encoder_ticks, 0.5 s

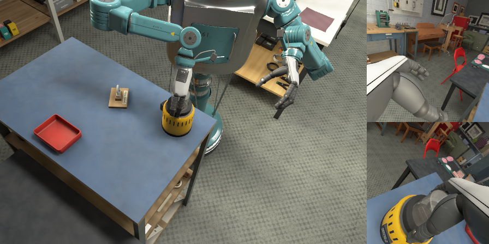R joints 110 34 -96 116 63 -90 96, 504 -126 129, -2 1 -100, 97 -24 -2, 79, tips 18 -1 126, 20 93 126, 3 93 125. L joints 53 42 -26 137 39 -92 103, 503 157 212, 38 -66 -64, -86 -50 0, 84, tips 15 3 124, 21 -97 125, 4 -96 125. Torso joints 289. Base. Camera 1117 -178 851, -60 7 -80, -2 99 10
3295,2439,959,3368,2766,1023,3141,79,18,-1,126,20,93,126,3,93,125,2646,2526,1756,3609,2486,1006,3216,84,15,3,124,21,-97,125,4,-96,125,289,0,0,2048

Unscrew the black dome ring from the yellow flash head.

3246,2593,1009,3322,2982,1379,2329,64,14,24,127,20,70,125,4,84,124,2647,2525,1755,3609,2486,1004,3217,84,15,3,124,21,-97,125,4,-97,125,289,0,0,2048
